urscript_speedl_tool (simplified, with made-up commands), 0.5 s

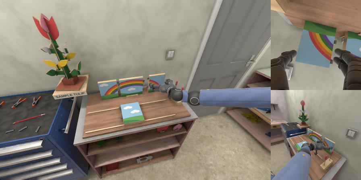R 196 537 753, -23 31 92, -95 15 -28, 122, tips 0 -74 177, 15 70 178, -15 71 178. Base. Head -9 39. Camera 688, 0 63 78, 100 0 0

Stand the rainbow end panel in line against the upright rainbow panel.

speedl(in_tool([-0.033, -0.003, -0.058, -0.15, 0.46, -0.54]), a=5)
rq_move(109)
set_thumb([0.000, 0.025, 0.000])
set_index([0.000, -0.037, 0.000])
set_middle([0.000, -0.037, 0.000])
set_base([0.000, 0.000, 0.000])
set_head([0.00, 0.00])
